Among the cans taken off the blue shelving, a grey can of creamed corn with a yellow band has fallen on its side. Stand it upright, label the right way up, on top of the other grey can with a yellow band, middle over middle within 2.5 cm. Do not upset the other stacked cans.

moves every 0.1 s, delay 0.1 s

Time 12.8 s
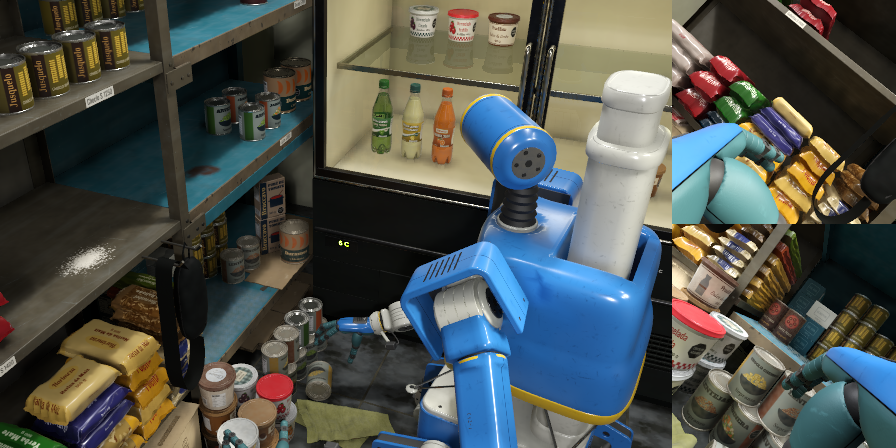C530 R503819631453588499413454516095t515492624i521601626m504602625e624758630 L463765504466500594594507534096t515512623i521394624m504394625e566732434

R496519498514497488500
R496516500513498490500
R497510500510499493500e486499503
R499506500506499495500e491498504
R499501501
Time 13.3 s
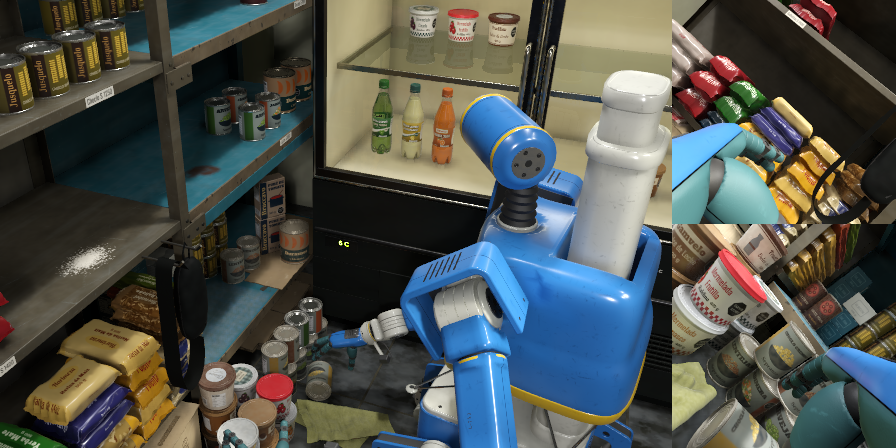C530 R501828631469593518405468504095t515492624i521601626m504602625e616758630 L463765504466500594594507534096t515512623i521394624m504394625e566732434

hold
R500499500500500500500
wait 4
R500498500
hold
R500498500
hold
hold
R497504501
R493510502
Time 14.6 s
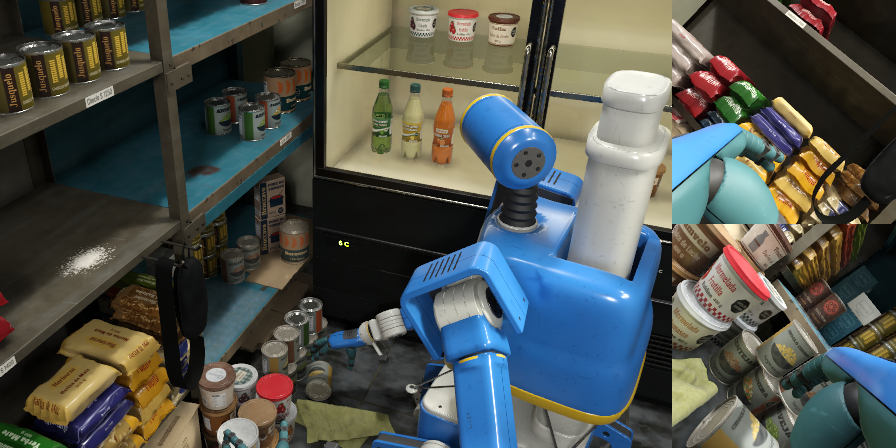C530 R501828631470594518405469504095t515492624i521601626m504602625e615758631 L463765504466500594594507534096t515512623i521394624m504394625e566732434

R489519504
R487527506500499500500
R487533506
R487532507
R490528505
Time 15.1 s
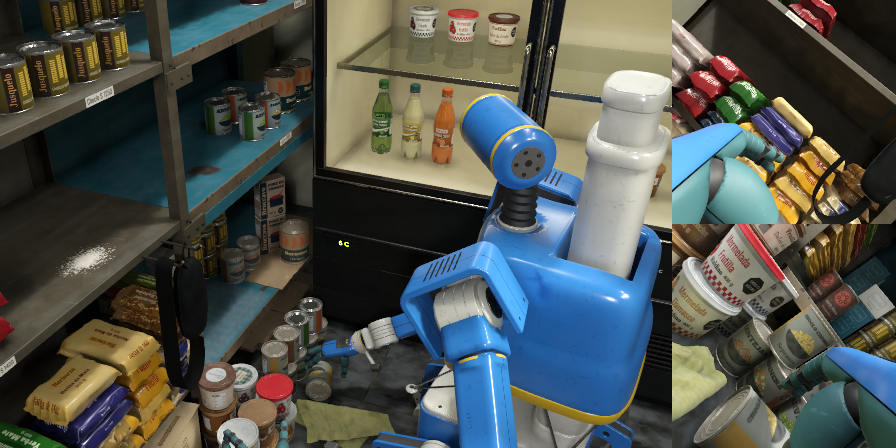C530 R496839634470594518405469503095t515492624i521601626m504602625e605760625 L463765504466500594594507534096t515512623i521394624m504394625e566732434

R492522504
R496515503
R498509501
hold
R499500500
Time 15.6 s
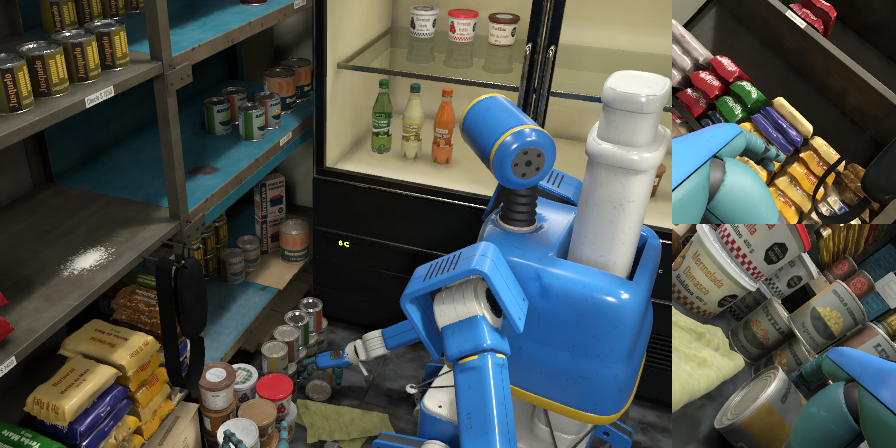C530 R492850636470594518405469503095t515492624i521601626m504602625e592760616 L463765504466500594594507534096t515512623i521394624m504394625e566732434

hold
hold
hold
Rt500506501i500498500m500495500
Ri500498500
Rt500506500i500499499m500495500
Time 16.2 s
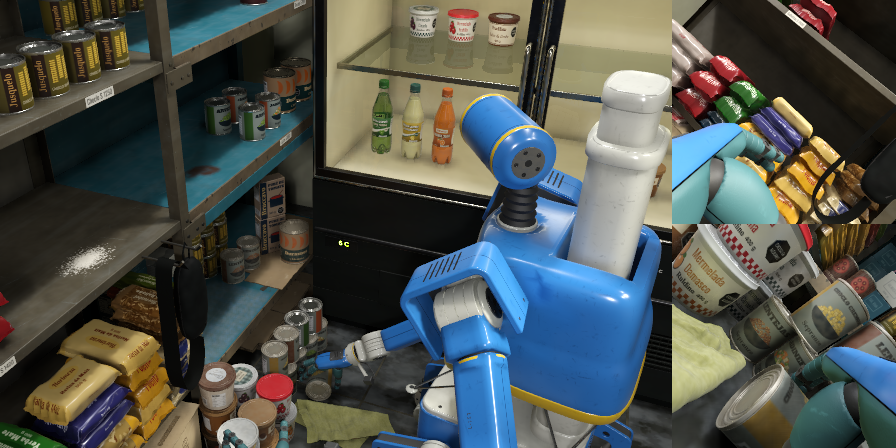C530 R492850636470594518405469503090t515494625i521598626m504600625e592760615 L463765504466500594594507534096t515512623i521394624m504394625e566732434

Ri500505499m500495500
Rt500503500i500508498m500495500
Rt500504500m500495500
Rt500505500m500495500
Rm500495500
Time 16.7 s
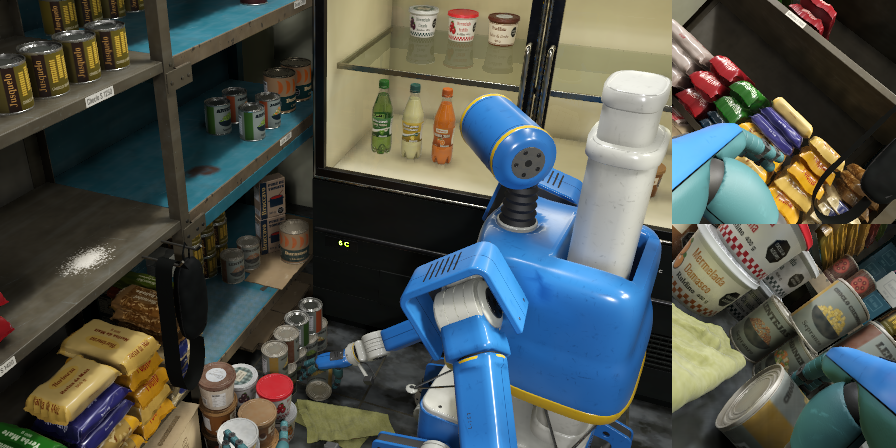C530 R492850636470594518405469503082t515501625i521603625m504592625e592760615 L463765504466500594594507534096t515512623i521394624m504394625e566732434

Rt500504500m500495500
Rt500504500m499500500
Rt500501500
Rt500513500i500491502m500495499
Rt501526498i499482504m501489499
Rt502536495i499476504m501486499
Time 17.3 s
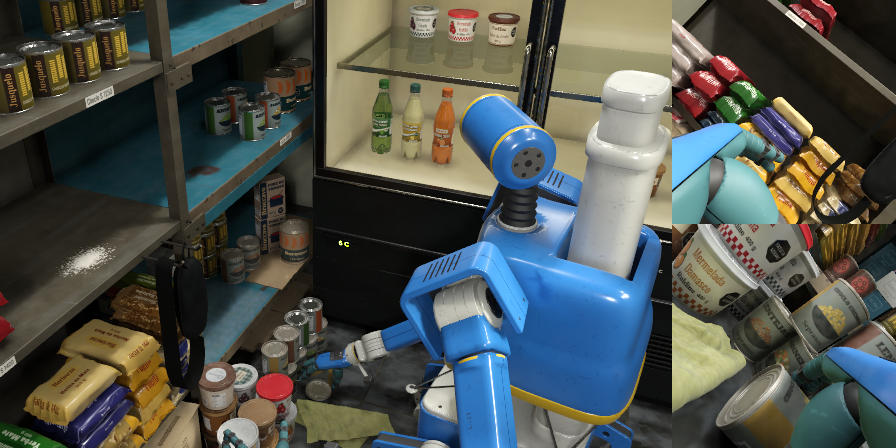C530 R492851636470594518405469503073t516506625i521599626m504590625e592760615 L463765504466500594594507534096t515512623i521394624m504394625e566732434

R500493500t501533495m501484498
R501486500t501534494i500482502m500482498
R502471499t501536493i500484501
R503455496499501501500m500485498
R504445493495502502500
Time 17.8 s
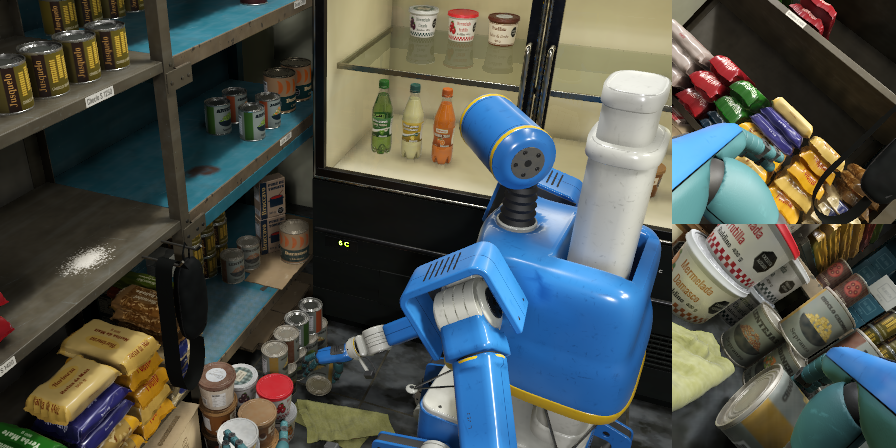C530 R493845636470594519405469503068t516507625i521592628m504589625e597760620 L463765504466500594594507534096t515512623i521394624m504394625e566732434

R502441492490503504500
R499445492486504505500m501483497e518487531
R496452493484505507500e512490522
R493459495483506507500e507494513
R491465496482506507500
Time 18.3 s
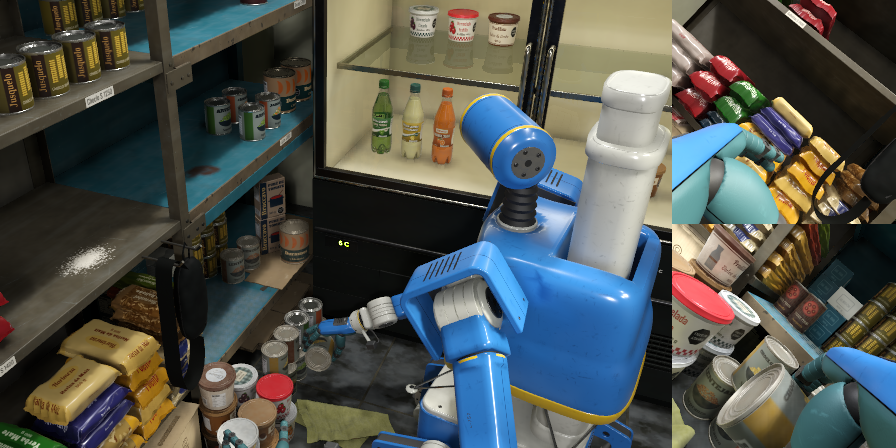C530 R493818631464593502408464517067t516508625i521591628m504590626e610755637 L463765504466500594594507534096t515512623i521394624m504394625e566732434

R490468496482506507500
R489471497483506507500
R488475497483506507500
R487478497482506507500
R487480497482507507500
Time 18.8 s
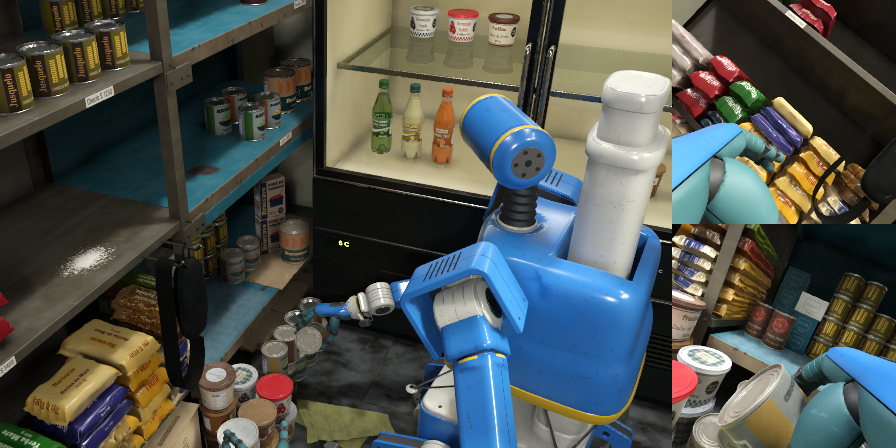C530 R487804629453585478415463538067t516508625i521591628m504590625e611754638 L463765504466500594594507534096t515512623i521394624m504394625e566732434

R486482498483507508500
R486485498483506507500
R485487499482506507500
R485489500482506507500
R486492499483507507500
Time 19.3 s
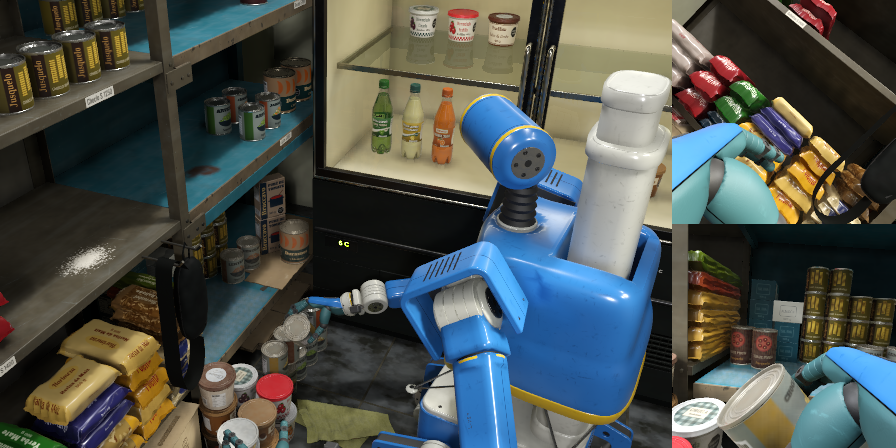C530 R479797627441570461424467556067t515508625i521591628m504590625e608756634 L463765504466500594594507534096t515512623i521394624m504394625e566732433

R485494500483507507500
R485496500483506507500
R486497502483506507500
R487498502482507507500
R487499502482507507500
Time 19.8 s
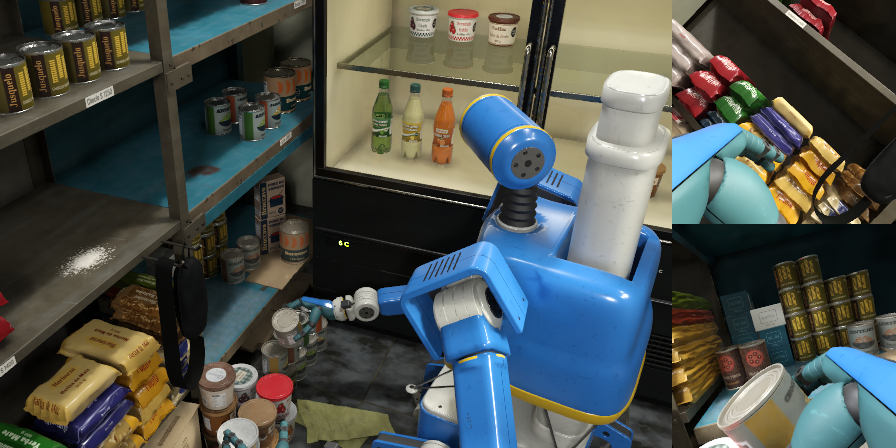C530 R470794627427546449436480574067t514508625i521591628m504590625e602758629 L463765504466500594594507534096t515512623i521394624m504394625e566732434

R488501502483506506500
R487503503484506506500
R486506503484506506500
R486508503488504505500
R489509503494502502500
